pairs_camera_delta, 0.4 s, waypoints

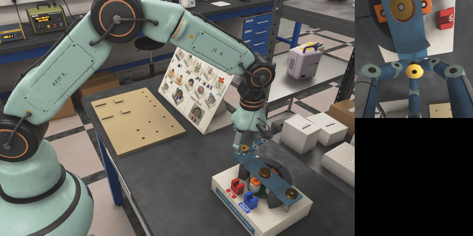R 201 89 810, 3 82 57, -98 -9 17, 23, tips 0 -19 146, 17 10 146, -17 10 146. Base. Camera 691, -3 -82 -58

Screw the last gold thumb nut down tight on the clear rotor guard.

position x=+0 y=+7 z=+5 grip=-15 thumb thumb_x=+0 thumb_y=+9 thumb_z=-4 index index_x=-14 index_y=-7 index_z=-7 middle middle_x=+12 middle_y=-6 middle_z=-6 | base forward=+0 left=+0 turn_left=+0.0
